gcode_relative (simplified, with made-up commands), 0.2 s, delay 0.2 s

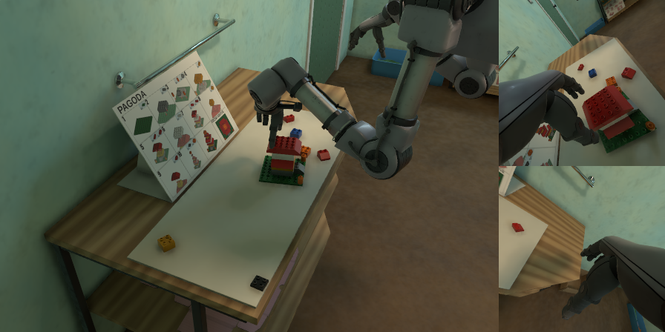R 401 -303 993, 1 -10 -100, 100 1 1, 96, tips 15 -12 123, 26 105 124, 5 106 125, -16 106 122, -40 102 103. L 408 206 896, 1 0 -100, -50 87 0, 80, tips 15 1 124, 25 -94 126, 5 -94 125, -11 -40 66, -27 -38 59. Base. Camera -239 1089 1583, 52 -62 -59, -77 -64 0

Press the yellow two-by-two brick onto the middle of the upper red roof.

T2 G91 G1 X0.6 Y26.5 Z11.3 A0.0 B0.0 C8.6 S61.9
T2 M100 (thumb) 0.1 -7.2 0.0
T2 M100 (index) -1.1 6.9 0.0
T2 M100 (middle) 0.0 6.8 0.0
